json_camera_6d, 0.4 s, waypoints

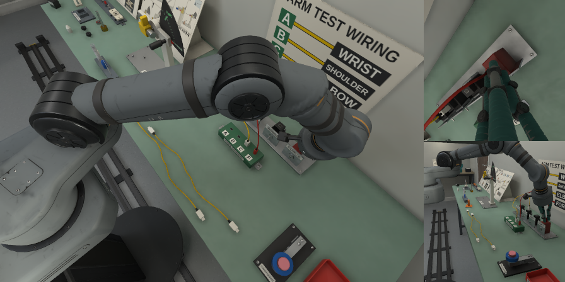R 299 13 689, 18 9 98, 57 80 -18, 15. Base. Camera 706, 1 -49 -87
{"arm": {"position": [0.299, 0.013, 0.689], "rotation": [0.799, -0.595, -0.090, 0.574, 0.798, -0.182], "gripper": 0.015}, "base": [0.000, 0.000, 0.000]}

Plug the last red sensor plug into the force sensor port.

{"arm": {"position": [0.299, 0.011, 0.687], "rotation": [0.801, -0.594, -0.082, 0.574, 0.798, -0.183], "gripper": 0.000}, "base": [0.000, 0.000, 0.000]}
